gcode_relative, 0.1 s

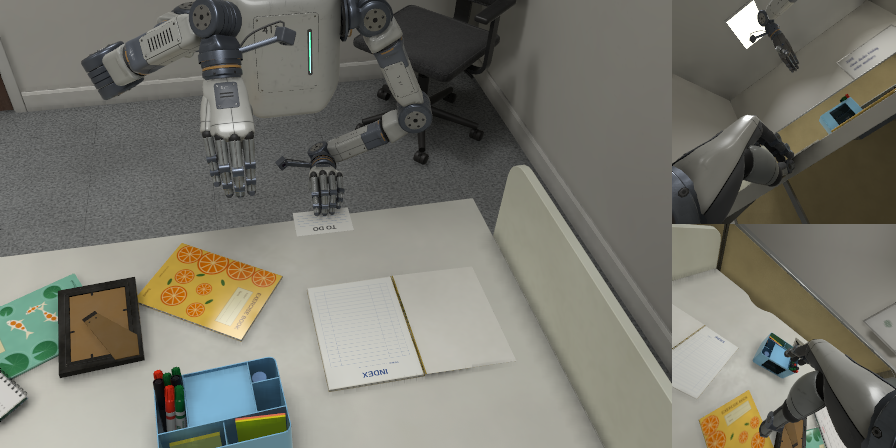R 515 -127 1113, 0 0 -100, 100 0 0, 96, tips 15 -12 123, 21 106 124, 4 106 125, -13 107 122, -28 104 102. L 257 38 754, 90 -13 -41, -41 5 -91, 0, tips 15 -38 124, 21 -52 126, 4 -53 125, -13 -50 123, -28 -50 110. Camera 1342 -150 1760, -71 15 -69, 19 98 1

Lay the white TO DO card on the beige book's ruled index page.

T2 G91 G1 X0.0 Y0.0 Z2.0
T2 M100 (ring) 0.5 1.0 -1.1
